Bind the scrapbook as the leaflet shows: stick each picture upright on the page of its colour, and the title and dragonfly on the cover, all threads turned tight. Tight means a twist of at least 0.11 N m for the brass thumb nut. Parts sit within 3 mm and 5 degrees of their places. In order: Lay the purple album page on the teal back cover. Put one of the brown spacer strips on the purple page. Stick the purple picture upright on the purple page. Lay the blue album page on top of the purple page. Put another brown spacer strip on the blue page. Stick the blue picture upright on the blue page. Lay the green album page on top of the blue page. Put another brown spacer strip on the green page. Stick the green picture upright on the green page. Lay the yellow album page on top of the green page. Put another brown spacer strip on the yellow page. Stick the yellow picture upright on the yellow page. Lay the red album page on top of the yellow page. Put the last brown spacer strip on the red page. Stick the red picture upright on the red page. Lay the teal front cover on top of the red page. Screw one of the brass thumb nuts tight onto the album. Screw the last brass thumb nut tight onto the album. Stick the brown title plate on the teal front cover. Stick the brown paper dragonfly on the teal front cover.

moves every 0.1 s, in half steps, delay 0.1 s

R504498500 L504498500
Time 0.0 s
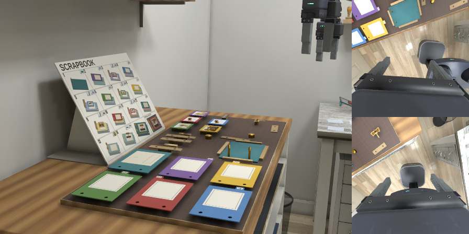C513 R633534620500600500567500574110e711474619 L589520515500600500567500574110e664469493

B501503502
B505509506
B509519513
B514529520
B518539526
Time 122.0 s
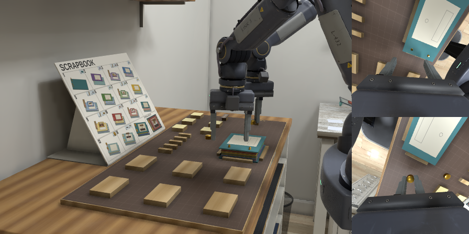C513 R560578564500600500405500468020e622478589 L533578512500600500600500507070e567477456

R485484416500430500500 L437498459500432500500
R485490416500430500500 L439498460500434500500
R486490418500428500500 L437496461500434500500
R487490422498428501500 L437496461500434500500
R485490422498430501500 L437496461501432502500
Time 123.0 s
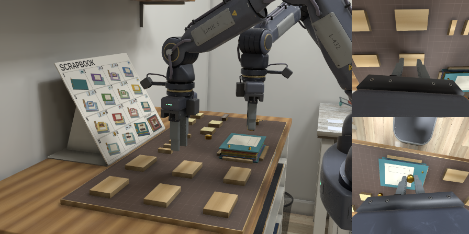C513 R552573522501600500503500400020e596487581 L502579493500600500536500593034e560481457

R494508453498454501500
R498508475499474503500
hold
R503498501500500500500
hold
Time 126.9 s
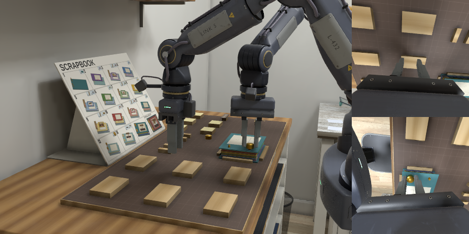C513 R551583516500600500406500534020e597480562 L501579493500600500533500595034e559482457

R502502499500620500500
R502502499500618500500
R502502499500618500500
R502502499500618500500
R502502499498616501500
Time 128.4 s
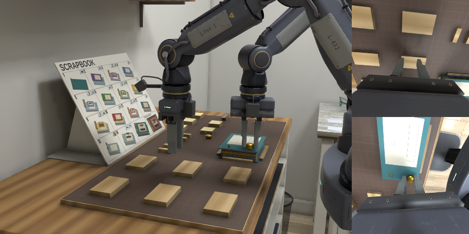C513 R551583516500600499595500470020e609474533 L501579492500600500533500595034e559482457

hold
R503502501502506499500
hold
hold
R503502501500502500510
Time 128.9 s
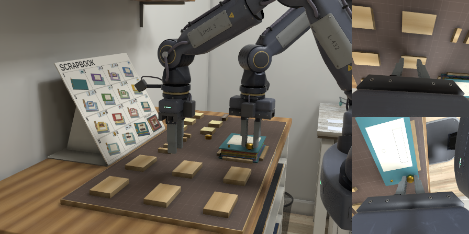C513 R551583516500600500590500457020e609475531 L501579492500600500533500595034e559482457

R503502501500502500508
R503502501500502500500
R503502501500494500500
R503502501500458500500
R504500499500418500500
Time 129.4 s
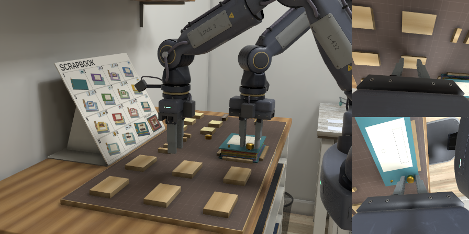C513 R551584516500600500594500467028e609475532 L501579492500600500533500595034e559482457

R503498501498396501500
R503498501498390501500
R503498501500394500500
R502500499500392500500
R502500499500392500500
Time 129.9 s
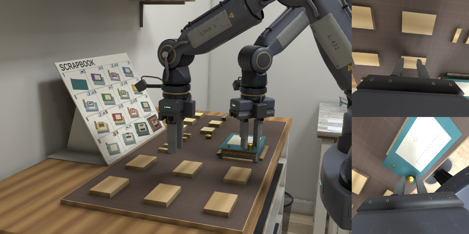C513 R551584516500600500582500557028e605475542 L501579493500600500533500595034e559482457

R503498501500392500500
R503498501500392500500
R503498501500390500500
R503500501500392500500
R503500501500392500500
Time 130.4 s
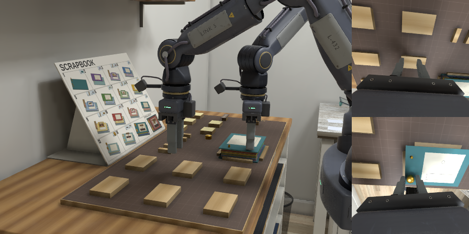C513 R551584516500600500499500600028e601476552 L501579493500600500533500595034e559482457

R503500501500392500500
R502498499500392500500
R502498499500392500500
R502498499500392500500
R503500501500392500500
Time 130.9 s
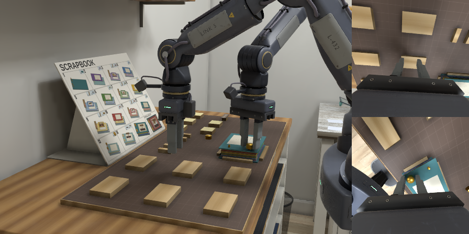C513 R551584516500600500417500556028e597479560 L501579493500600500533500595034e559481457

R503500501500392500500
R503500501500392500500
R502498499500390500500
R502500499500394500500
R503500501500394500500
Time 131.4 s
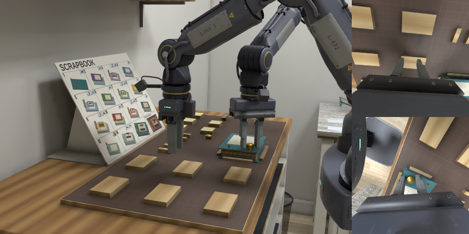C513 R551584516500600500407500462028e593484567 L501579493500600500533500595034e560481457

R503500501500394500500
R503498501500392500500
R500498500500390500500
R500498500500392500486
R502500499498392501500
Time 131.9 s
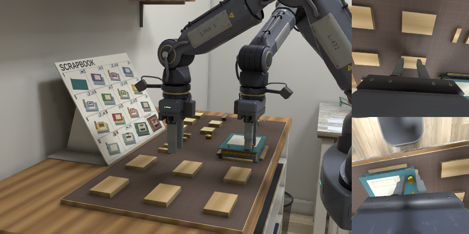C513 R551584516500600500478500402028e589489574 L501579493500600500533500595034e560481457

R503500501498398501500
R503500501500436500500
R503500501500484500500
R502500499500544500500
R502500499500590500500e509484484
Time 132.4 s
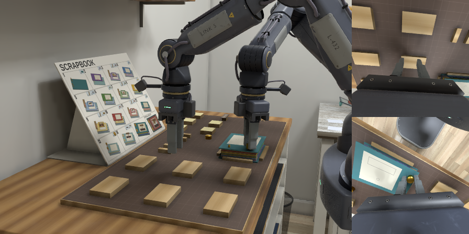C513 R551584516500600500513500401021e588492577 L501579493500600500533500595034e560481457

R503500501500612500490
R503500501500618500500
R503500501500616500500
R503500501500614500500
R503500501502618499500
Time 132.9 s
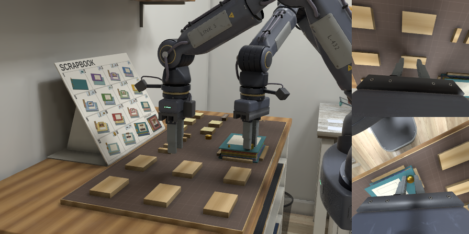C513 R551584516500600499423500437020e592485570 L501579493500600500533500595034e559482457

R503500501502618499500
R503500501500616500500
R502500499500616500500
R503500501500616500500
R503500501500616500500
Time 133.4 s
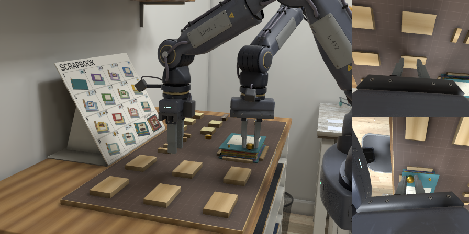C513 R551584516500600500406500535020e596480562 L501579493500600500533500595034e559482457

R503500501500616500500
R503500501500616500500
R502500499500618500500
R502500499500618500500
R502500499500614500500
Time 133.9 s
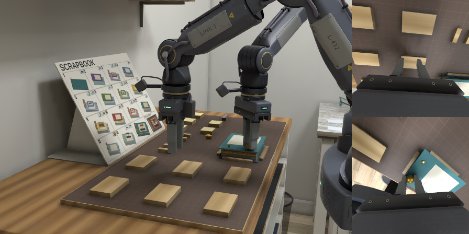C513 R551584516500600500483500598020e601477553 L501579493500600500533500595034e559482457

R502500499500618500500
R503500501500614500500
R503500501500616500500
R502500499500614500500
R502500499500616500500
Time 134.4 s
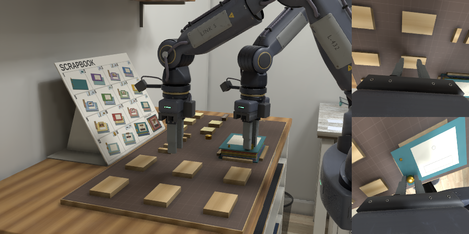C513 R551584516500600500576500565020e605475543 L501579493500600500533500595034e559482457

R502500499500618500500
R502500499500614500500
R502500499500616500500
R502500499500608500500
R502500499500568500500
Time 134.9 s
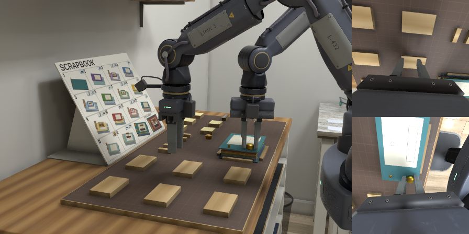C513 R551584516500600500595500469020e609475532 L501579493500600500533500595034e559482457

R502500499500528500500
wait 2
R502500499500500500510
R502500499500502500508
hold
R502500499500494500500
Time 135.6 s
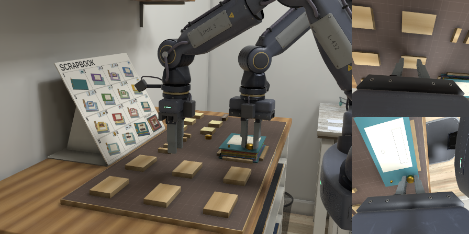C513 R551584516500600500590500456020e609475531 L501579493500600500533500595034e559482457

R502500499500456500500
R503498501500418500500
R503498503500396500500
R503498503500390500500
R503500501498392501500
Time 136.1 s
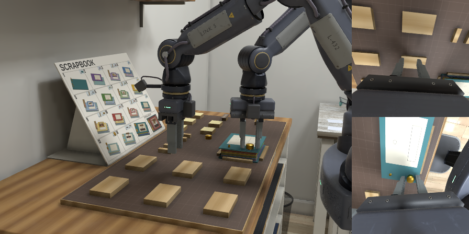C513 R551584516500600500599500513028e607474538 L501579492500600500533500595034e559482457

R503498501498392501500
R503498501500392500500
R502498499500392500500
R502500499500392500500
R503500501500392500500
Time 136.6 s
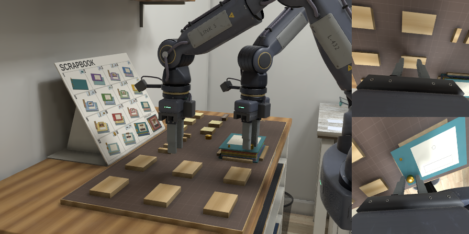C513 R551584516500600500545500589028e603475548 L501579492500600500533500595034e559482457

R503498501500394500500
R503498501500392500500
R503500501500392500500
R503500501500392500500
R502500499500392500500
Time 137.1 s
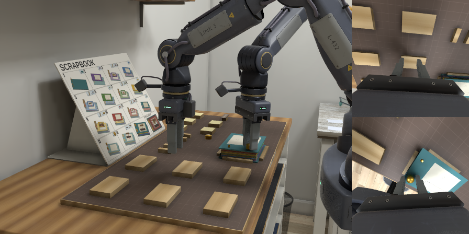C513 R551584516500600500452500588028e599478557 L501579493500600500533500595034e560482457

R502498499500392500500
R502498499500392500500
R503498501500394500500
R503500501500394500500
R503500501500390500500
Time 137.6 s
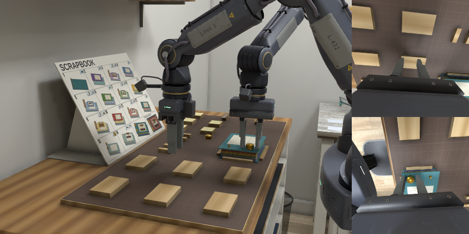C513 R551584516500600500401500511028e595482564 L501579493500600500533500595034e560482457

R502500499500390500500
R502498499500392500500
R502498499498394501500
R501500502500392500500e480528535
R501500502500392500500
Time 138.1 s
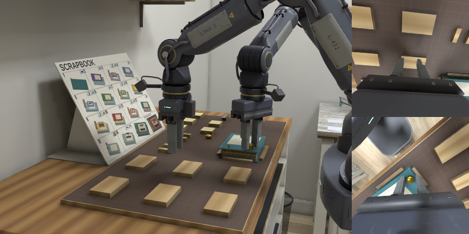C513 R551584516500600500435500424028e591487572 L501579493500600500533500595034e560482457

R503500501500392500485
R502498499500392500500
R502500499500400500500
R502500499500436500500
R503500501498484501500
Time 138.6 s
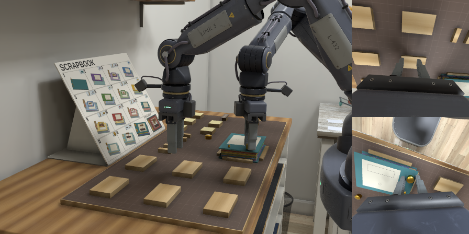C513 R551584516500600500521500402023e587493578 L501579493500600500533500595034e560482457

R503498501498544501500
R503498501500590500500
R502498499500612500500
R502498499500616500490
R502498499500616500500
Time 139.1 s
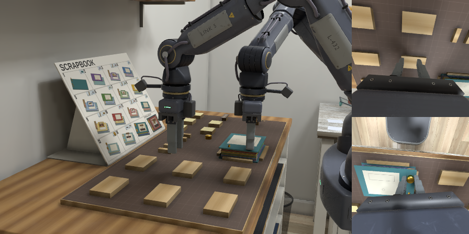C513 R551584516500600500464500407021e590488573 L501579493500600500533500595034e560482457

R502498499500618500500
R502498499502616499500
R502498499502616499500
R502498499500616500500
R502498499501616502500
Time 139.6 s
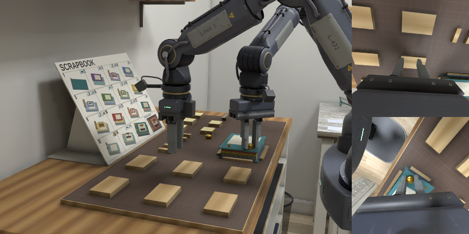C513 R551584516500600500401500484020e594482565 L501579493500600500533500595034e560482457

R502498499500616500500
R502498499500614500500
R502498499500616500500
R502498499500616500500
R502498499500618500500
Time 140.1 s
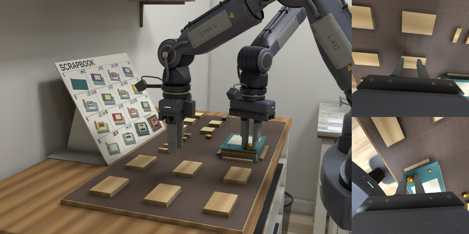C513 R551584516500600500436500577020e599478557 L501579493500600500533500595034e560482457

R502498499500616500500
R502498499500616500500
R502498499500616500500
R502498499500618500500
R502498499500618500500
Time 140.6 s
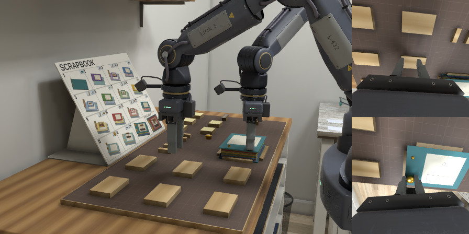C513 R551584516500600500534500594020e603476547 L501579493500600500533500595034e560482457

R503498501500616500500
R503498501500616500500
R503498501502614499500
R503498501502618499500
R502498499500616500500
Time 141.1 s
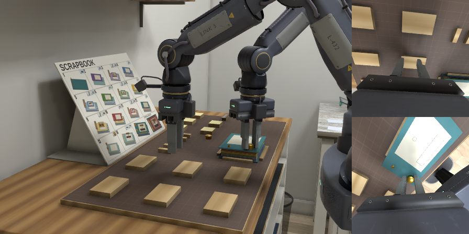C513 R551584516500600500598500518020e607475537 L501579492500600500533500595034e560482457

R502498499500608500500
R503498501501570502500
R503498501501526502500
hold
hold
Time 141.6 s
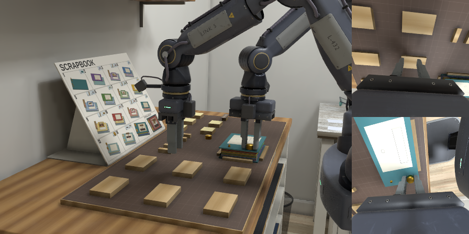C513 R551584516500600500590500457020e609475531 L501579492500600500533500595034e560482457

R503498501500500500510e496500506
R503498501500502500508e496500506
hold
R503498501500494500500
R503498501500456500500
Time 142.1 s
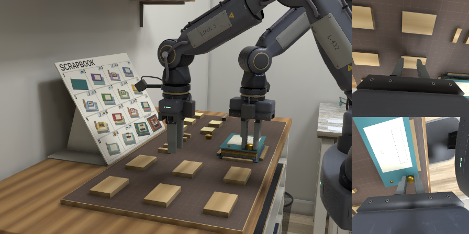C513 R551584516500600500590500456026e609475532 L501579492500600500533500595034e559482457

R503500501500418500500
R502500499500396500500
R502498499500394500500
R503498501500392500500
R503498501500392500500
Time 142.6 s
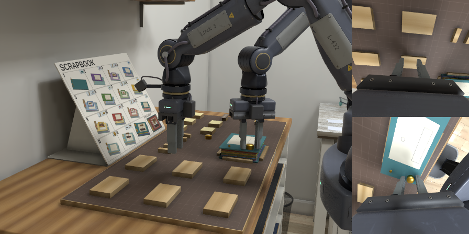C513 R551584516500600500595500531028e606475541 L501579493500600500533500595034e559482457

R503500501500390500500
R502498499500392500500
R503498501500392500500
R503498501500390500500
R503500501500392500500
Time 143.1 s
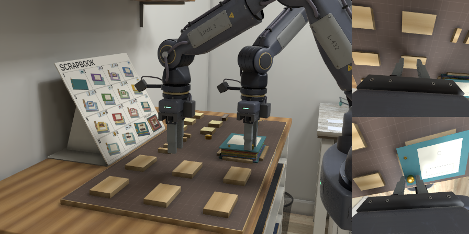C513 R551584516500600500528500596028e602476550 L501579493500600500533500595034e560482457

R502500499500392500500
R502500499500392500500
R503498501500392500500
R503498501500390500500
R503500501500392500500
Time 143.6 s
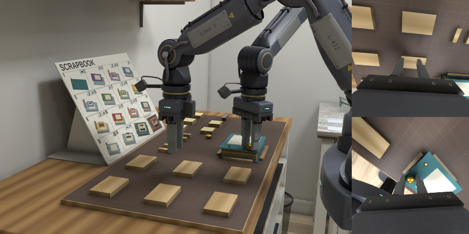C513 R551584516500600500436500577028e598479559 L501579493500600500533500595034e560482457

R502500499500394500500
R503498501500394500500
R502498499500392500500
R503500501500392500500
R502500499500392500500
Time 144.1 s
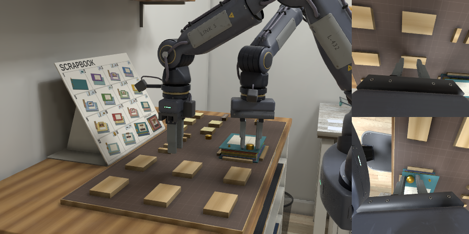C513 R551584516500600500400500491028e594483566 L501579493500600500533500595034e560482457

R503500501500392500500
R502500499500392500500
R503500501500392500500
R502498499500390500500
R503498501500390500485
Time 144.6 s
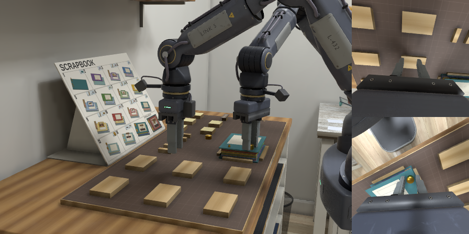C513 R551584516500600500450500413028e590489573 L501579493500600500533500595034e560482457

R500498500500390500500
R503500501500400500500
R502500499500438500500
R502498499498486501500
R502498499498544501500e503496497
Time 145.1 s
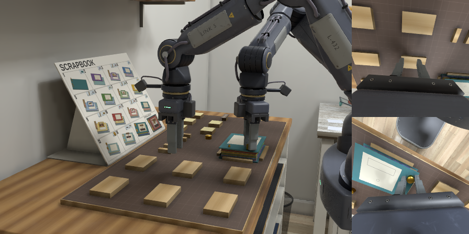C513 R551584516500600500525500403021e587493578 L501579493500600500533500595034e560482457

R502498499500590500500
R503498501500612500500
R503498501500614500490
R503498501500616500500
R502498499502616499500
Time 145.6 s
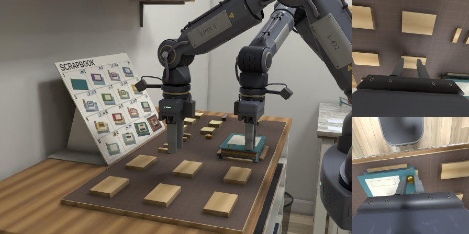C513 R551584516500600499445500416020e591487572 L501579493500600500533500595034e560482457

R502498499502616499500
R502498499500618500500
R503498501501616502500
R503498501500616500500
R503498501500616500500
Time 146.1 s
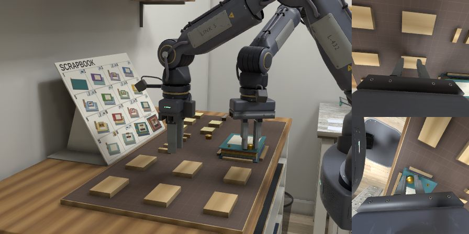C513 R551584516500600500400500505020e595482564 L501579493500600500533500595034e560482457

R503498501500616500500
R502498499502616499500
R502498499502616499500
R502498499500616500500
R502498499501618502500
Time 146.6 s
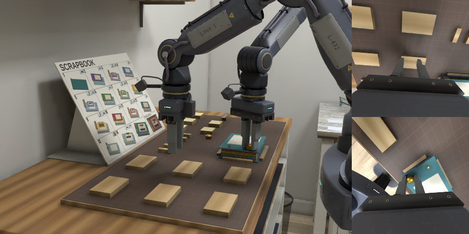C513 R551584516501600500454500589020e599478555 L501579493500600500533500595034e560482457

R503498501501614502500
R503498501500614500500
R503498501500614500500
R502498499500614500500
R502498499500616500500
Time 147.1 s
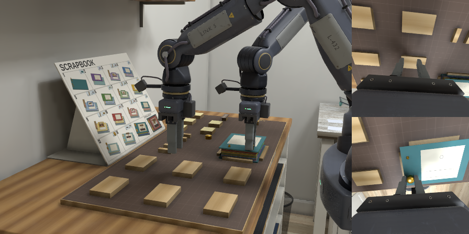C513 R551584516500600500553500585020e603475545 L501579493500600500533500595034e559482457

R502498499501616502500
R502498499501618502500
R502498499500616500500
R502498499500616500500
R502498499500608500500
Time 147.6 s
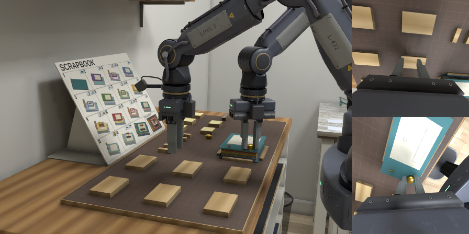C513 R551584516500600500600500498020e608475535 L501579493500600500533500595034e560482457

R502498499501572502500
R502498499501526502500
hold
hold
R502498499500500500510
R502498499500502500508
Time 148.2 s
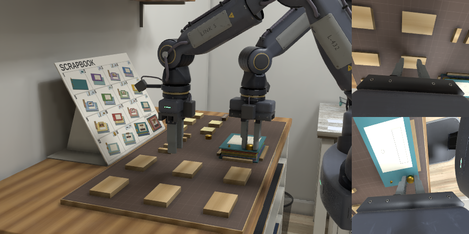C513 R551584516500600500590500457020e609475531 L501579493500600500533500595034e560482457

hold
R502498499498494501500
R503500501500456500500
R503500503500416500500
R503498503500398500500
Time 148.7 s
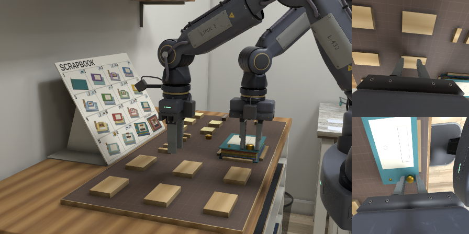C513 R551584516500600500599500485028e608475534 L501579492500600500533500595034e559482457

R503498501500394500500
R503500501500392500500
R501500502500392500500
R503498501500394500500
R502498499500390500500
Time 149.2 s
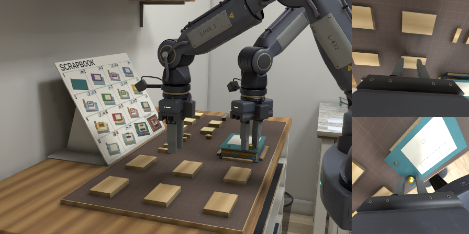C513 R551584516500600500569500573028e604475544 L501579493500600500533500595034e559482457

R503498501500394500500
R503500501500392500500
R503500501500390500500
R502498499500392500500
R502498499500394500500
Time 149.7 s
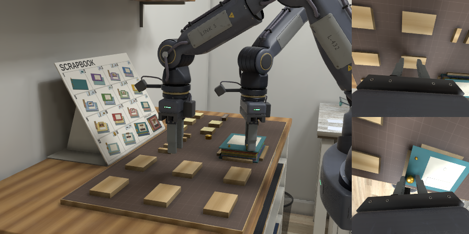C513 R551584516500600500480500598028e600477553 L501579493500600500533500595034e560482457

R503498501500392500500
R503500501500392500500
R503500501500394500500
R502500499500394500500
R503498501500392500500
